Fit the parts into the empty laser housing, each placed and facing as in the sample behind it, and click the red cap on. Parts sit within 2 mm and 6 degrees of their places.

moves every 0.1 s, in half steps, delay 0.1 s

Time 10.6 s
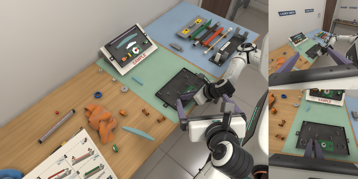C553 R553733410455580541567500574009e627689444 L546644345503550587599487504128e506661247

hold
hold
R500504500500500500507
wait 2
R500504500498500499500
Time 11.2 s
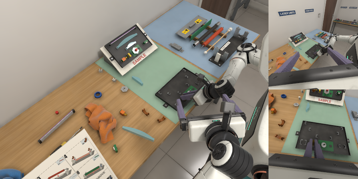C553 R553733410455579541567500574009e627689444 L546644345503550587599487504128e506661247

hold
hold
R500494500
R500474500e485474508
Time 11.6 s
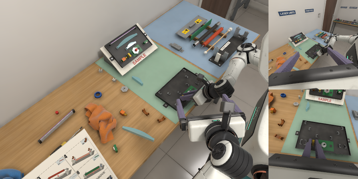C553 R553734410456580540567500574016e627689444 L546644345503550587599487504128e506661247

R493454502502500501500e472446518
R463454519e469440516
R430464538500500500524e471456507
R411482548e472474500
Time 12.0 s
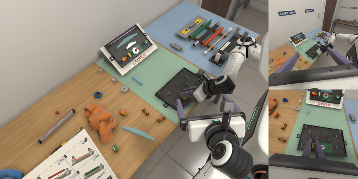C553 R548725413455579541567500574016e621678446 L546644345503550587599487504128e506661247

R405494551
R405498551
R405500551500500500500
R404500550
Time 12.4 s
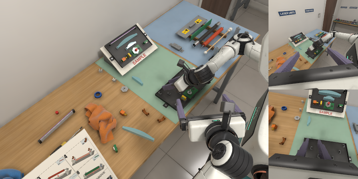C553 R527723424456580541568500574040e613676445 L546644345503550587599487505128e506661247

R402500551
R404500553
R407502550
R420506543
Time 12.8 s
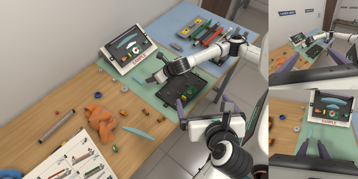C553 R506723436457580541568500573040e602674439 L546644345503550587599487505128e506661247

R438514534
R462518520
R482520509
R495516503
